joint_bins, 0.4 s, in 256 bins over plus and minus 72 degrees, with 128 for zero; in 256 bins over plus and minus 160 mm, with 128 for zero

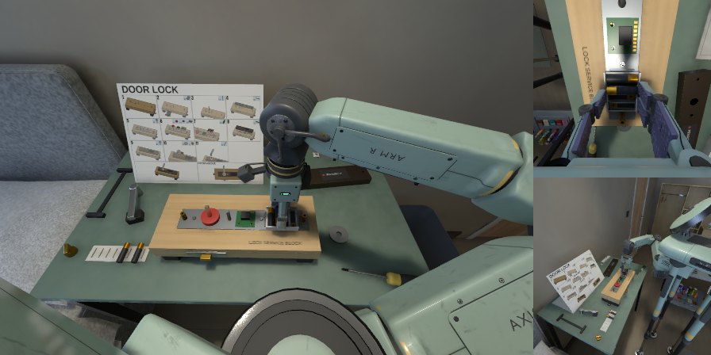R joints 55 107 -66 140 -61 92 -22, 486 98 125, 0 0 -100, 94 35 0, 49. Torso joints 607. Base. Head 22 48. Camera 229 29 534, 62 25 -74, 37 -93 0

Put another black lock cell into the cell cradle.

128 127 125 129 126 127 128 84 128 128 128 128 128 128
